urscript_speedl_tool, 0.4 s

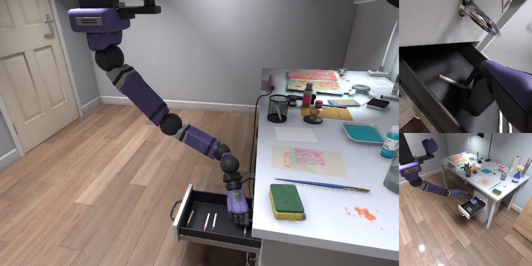R 156 801 733, 11 98 -13, 7 -14 -99, 3, tips 18 32 104, 18 63 105, 6 36 87, -9 31 79, -18 32 70. Base. Camera 803, -1 47 88, 100 2 0

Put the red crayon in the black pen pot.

speedl(in_tool([0.000, 0.000, 0.000, 0.00, 0.00, 0.00]), a=5)
rq_move(255)
set_thumb([0.000, 0.014, -0.001])
set_index([0.003, -0.014, -0.004])
set_middle([0.000, 0.000, 0.000])
set_ring([0.000, 0.000, 0.000])
set_little([0.000, 0.000, 0.000])
set_base([0.000, 0.000, 0.000])
